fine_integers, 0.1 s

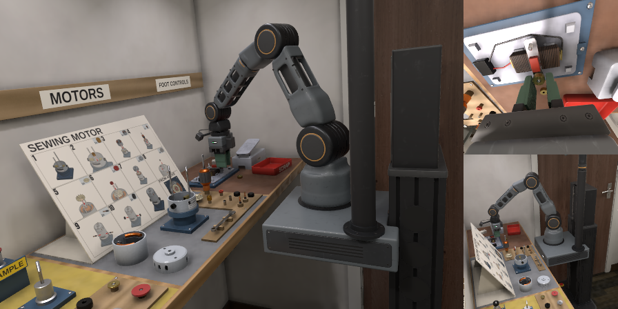R 453 -128 914, 1 0 -100, 3 -100 0, 21. Base. Camera -157 949 1230, 46 -86 -23, -89 -45 -10
45264,-12828,91441,31385,495,128,2059,0,0,0

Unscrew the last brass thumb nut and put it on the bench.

45205,-12777,91460,31379,434,41,1466,7,0,-9
